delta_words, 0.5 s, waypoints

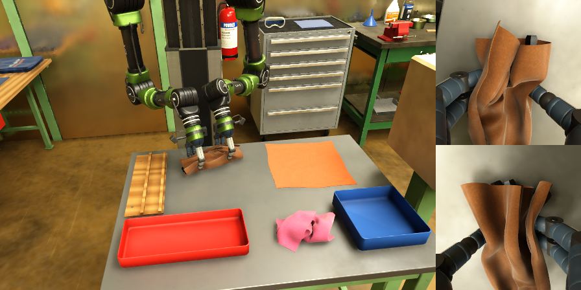R -103 684 955, 0 100 -1, -41 1 91, 44, tips 0 -30 144, 12 30 146, -12 33 146. L 3 683 1006, 1 100 -1, 42 -2 -91, 46, tips 0 30 144, 12 -33 146, -12 -33 146. Base. Camera 1560, -2 54 84, 100 4 0

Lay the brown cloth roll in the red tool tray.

R up 3 near 1 tipaway 0 close 4t500502501i500499501m500497500 L up 2 near 1 tipaway 0 close 21t500490500i500510500m500512499 B500500500
